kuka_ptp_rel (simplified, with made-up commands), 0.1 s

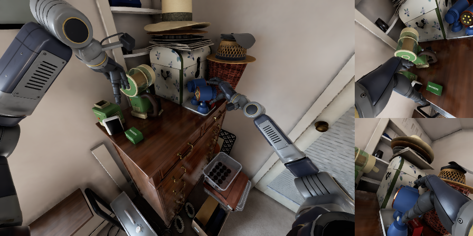R joints 55 66 -64 82 91 -18 -16, 692 -260 156, 71 48 -52, 57 5 82, 96, tips 15 -12 123, 21 104 125, 4 106 125, -13 107 122, -28 104 102. L joints 34 106 -51 81 71 -104 43, 543 134 250, 1 0 -100, -100 -1 -1, 96, tips 15 12 123, 21 -106 124, 4 -106 125, -13 -107 122, -28 -104 102. Torso joints 786. Camera 122 -38 448, 78 -6 -62, -9 -100 -2

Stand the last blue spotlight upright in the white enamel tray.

R: PTP_REL {A1 3.54, A2 -0.03, A3 -0.79, A4 4.28, A5 -2.47, A6 -0.72, A7 3.99}
L: PTP_REL {A1 0.09, A2 -0.24, A3 -0.10, A4 0.21, A5 -0.09, A6 0.13, A7 0.05}
SET_torso({t1 1.6})
